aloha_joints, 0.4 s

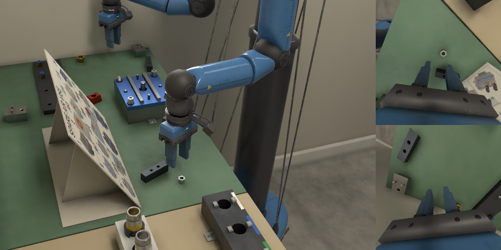R joints 41 -11 114 0 -103 19, 293 -400 952, 0 0 -100, 87 50 0, 27. L joints 11 -10 108 0 -98 -80, 370 270 925, 0 -1 -100, 94 35 0, 39. Torso joints 841. Base. Camera 829 1117 1711, -41 -71 -58, -88 47 4
[0.190, -0.167, 1.876, 0.006, -1.712, -1.404, 0.42, 0.713, -0.200, 1.992, 0.001, -1.793, 0.332, 0.29, 0.841, 0.000, 0.000, 0.000]

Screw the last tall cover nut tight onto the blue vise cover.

[0.272, -0.153, 1.797, -0.001, -1.644, -1.305, 0.42, 0.714, -0.200, 1.991, 0.001, -1.793, 0.332, 0.29, 0.841, 0.000, 0.000, 0.000]
